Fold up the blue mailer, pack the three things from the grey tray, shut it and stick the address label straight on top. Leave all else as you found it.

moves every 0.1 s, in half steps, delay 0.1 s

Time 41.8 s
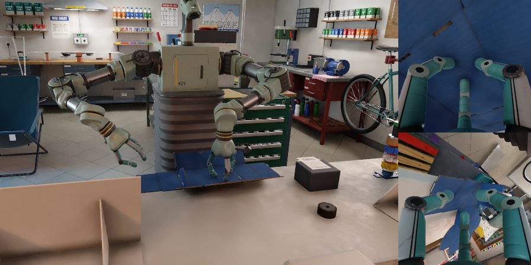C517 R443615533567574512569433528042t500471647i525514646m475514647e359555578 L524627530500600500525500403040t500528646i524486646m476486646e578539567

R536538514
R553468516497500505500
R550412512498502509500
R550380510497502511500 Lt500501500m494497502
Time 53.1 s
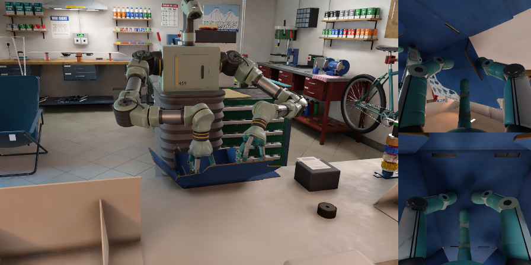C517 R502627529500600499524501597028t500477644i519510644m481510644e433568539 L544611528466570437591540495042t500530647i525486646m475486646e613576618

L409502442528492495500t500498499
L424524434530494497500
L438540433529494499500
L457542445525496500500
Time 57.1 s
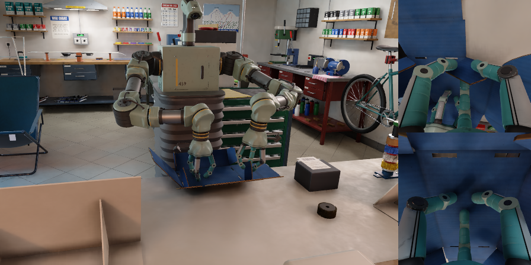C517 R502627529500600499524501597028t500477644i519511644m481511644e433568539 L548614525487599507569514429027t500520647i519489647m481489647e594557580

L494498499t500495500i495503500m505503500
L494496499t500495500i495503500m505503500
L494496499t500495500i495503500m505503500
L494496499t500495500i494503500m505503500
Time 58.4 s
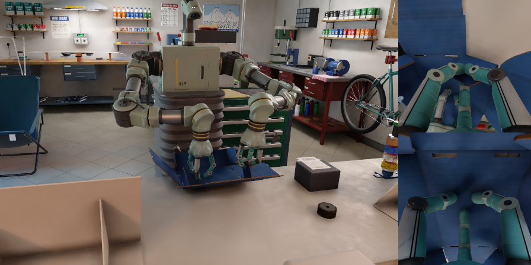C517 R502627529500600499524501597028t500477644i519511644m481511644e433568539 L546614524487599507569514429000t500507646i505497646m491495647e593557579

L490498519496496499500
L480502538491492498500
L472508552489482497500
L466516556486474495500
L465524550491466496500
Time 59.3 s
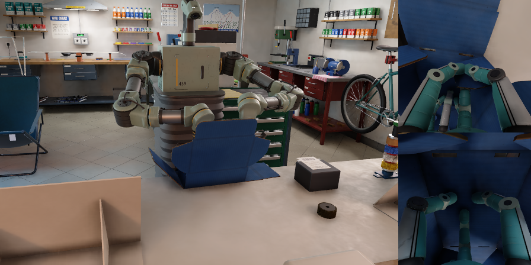C517 R502627529500600499524501597029t500477644i519511644m481511644e433568539 L540618534491599497584506446000t500507645i505498646m491496647e597560584

L482518502511464503500e481514490
L485516498514468505500
L486514495516472504500
L489512497511480503500
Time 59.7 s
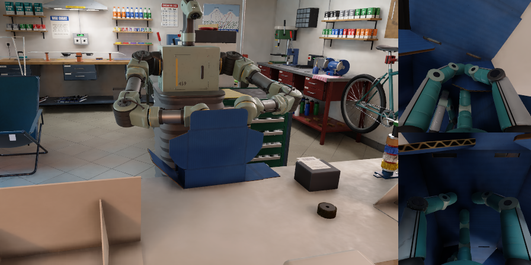C517 R502627529500600499524501597029t500477644i519511644m481511644e433568539 L537621535490599499593509464000t500506645i505497646m491496647e595561583

hold
hold
hold
L499508502
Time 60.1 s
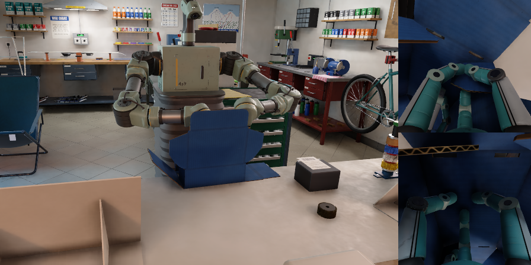C517 R502627529500600499524501597029t500477644i519511644m481511644e433568539 L536621534488599502596512473000t500506645i505498646m491496647e594561582

hold
R495502505t500495502m495503502
R495458505t500490503i509506503m491506503
R495406503t500481503i518511503m482511503
R496354499t500477501i521512501m479512501
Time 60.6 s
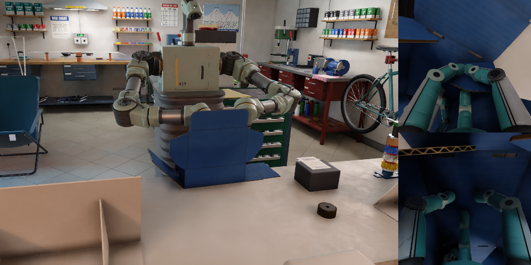C517 R502626529499600499524501597041t500470647i524514646m476514646e433568539 L536621534488599502596512473000t500506645i505497646m491496647e594561582

R492330500501504496500i516509500m484509500
R472344505501520485500t500491499
R448372507502540475500
R428404508502556465500
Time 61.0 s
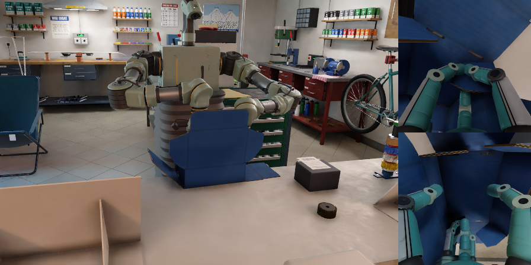C517 R500602529503600499528500596082t500451647i542524647m458524647e430551534 L536621534488599502596512473000t500506645i505497646m491496647e594561582

R418426508502566458500e352490528 L499508502504500499500
R414438509502570456500e348504542
R412448509501570454500e347516556 L499508502
R400460510501568454500
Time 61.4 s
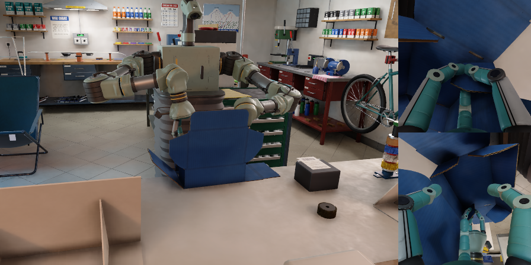C517 R489591530523597495558490581083t500450646i543525647m457525647e409546536 L536621534488599502596512473000t500506645i505497646m491496647e594561582

R385480512501562452500
R366512515501548454500
R351544514502534456500
R343566514503522460500
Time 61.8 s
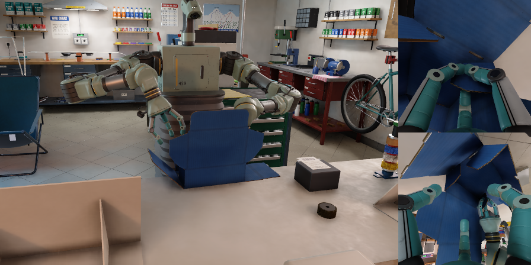C517 R472588531544589485576473559083t500450646i543525647m457525647e383550550 L536621534488599502596512474000t500506645i505497646m491496647e594561582

R341576515501514463500
R349576515500510465500
R357576515498510466500
R399586517493506465500
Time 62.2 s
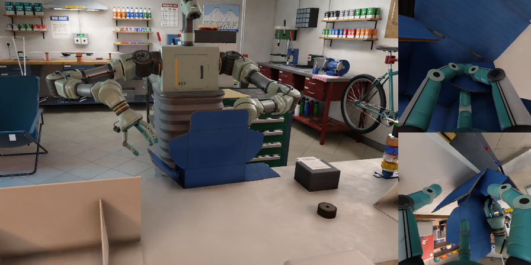C517 R449600533559579483573456553083t500450646i543525647m457525647e357549578 L536621534489599502596512474000t500506645i505497646m491496647e594561582

R455604526491500463500
R519594535486496466500
R567562539486494475500
R598518540485494481500
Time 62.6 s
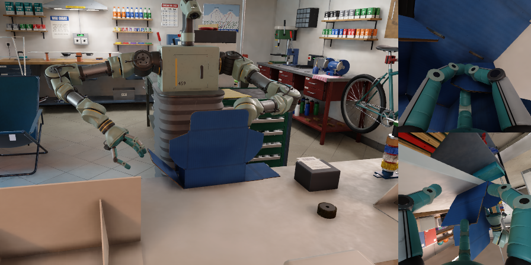C517 R443614537573565480564445554083t500450646i543525647m457525647e350545590 L536621534489599502596512474000t500506645i505497646m491496647e593561582

R613484540486494487500
R615476540
R610480537494496493500
R601490527
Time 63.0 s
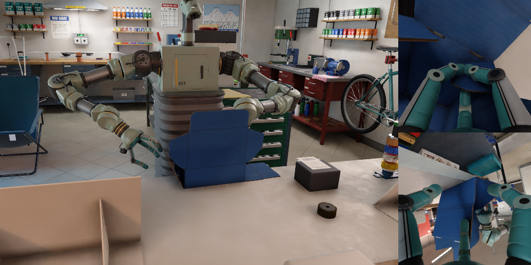C517 R459614543578559479558445560083t500450646i543525647m457524647e354554587 L536621534489599502596512474000t500506645i505497646m491496647e593561582

R594498512498500499500m500501500
R580502491
R565504470
R551506457m499502500
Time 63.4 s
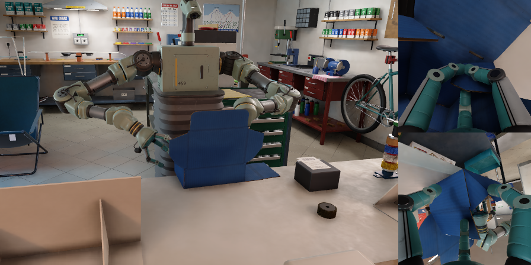C517 R472613544579558478557445561082t500450646i543525647m458523646e361567583 L536621534489599502596512474000t500506645i505497646m491496647e593561582

R544510454m498503501
R540520463m498503501
R536532481
R529532493i498500500
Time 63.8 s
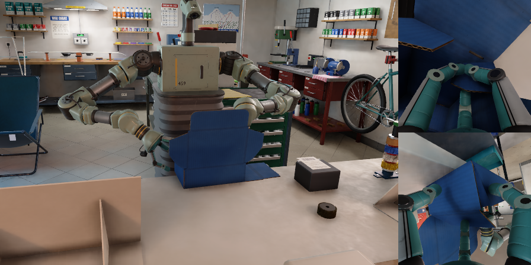C517 R479615538579557478557444561086t500450646i545526647m456526647e367573578 L536621534489599502596512474000t500506645i505497646m491496647e593561582

R518526500i497499500
Rm501499500
Ri497498500m502498500
R502504500i497498500
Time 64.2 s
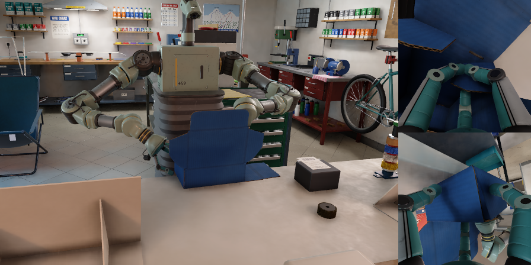C517 R481618538579557478557445561087t500450646i545526646m455527646e370577577 L536621534489599502596511474000t500506645i505497646m491496647e593561581

Ri496498500
Rm503497500
R500498502510502508500t500507500i499499500m500499500
R498486509532506523500t500512500i500499500
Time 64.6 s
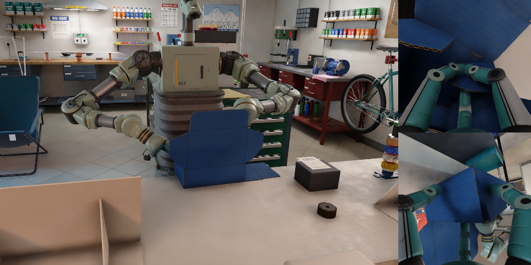C517 R482618538579557478557445561086t500451646i544526646m455527646e370577577 L536621534489599502596511474000t500506645i505497646m491496647e593561581

R498472515557512539500t500512500
R498460517573514554500t500512500
R499456515580512565500t500503500i498499500m503498501
R499454506586506572500t500502499i491495500m509494500
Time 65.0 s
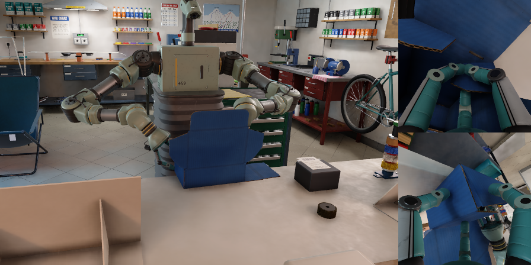C517 R481615540566574492570442542077t500465646i544525646m454528646e374573569 L536621534489599502596511474000t500506645i505497646m491496647e593561581

R502454493579502569500t500503499i489494500m512492500
R508462473553500557500t500505499i490494499m513491499
R514474455520498540500t500506499i491495499m513491499
R517490444486498526500t500508498i491495498m512491498
